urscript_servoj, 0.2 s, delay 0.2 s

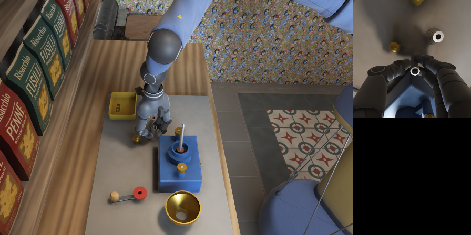R joints 114 36 -127 93 -67 18 -53, 836 -295 61, 0 0 -100, -95 -30 0, 3, tips 0 -13 176, 15 12 177, -15 13 178. Torso joints 591. Camera 1049 344 843, -29 -63 -72, -93 36 7
servoj([1.9901, 0.6336, -2.2129, 1.6297, -1.1664, 0.3057, -0.9258])
rq_move(250)
set_thumb([0.000, -0.013, 0.176])
set_index([0.015, 0.012, 0.177])
set_middle([-0.015, 0.013, 0.178])
set_torso([0.591])

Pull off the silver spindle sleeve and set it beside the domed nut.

servoj([1.9848, 0.6349, -2.2129, 1.6296, -1.1607, 0.2993, -0.9219])
rq_move(255)
set_thumb([0.000, -0.005, 0.173])
set_index([0.015, 0.006, 0.175])
set_middle([-0.015, 0.006, 0.175])
